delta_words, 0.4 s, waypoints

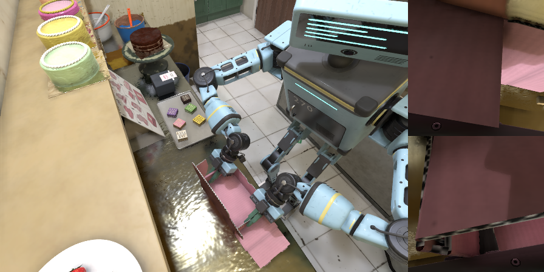R -20 837 412, -54 76 -35, 54 -1 -84, 9. L 116 831 231, -62 67 -40, 54 0 -84, 2. Base. Camera 1682, -5 79 61, 100 6 0

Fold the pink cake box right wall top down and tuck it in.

R left 1 down 17 away 1 tipaway 0 close 1 L down 1 near 1 tipaway 1 tipleft 1 close 2 B500500500
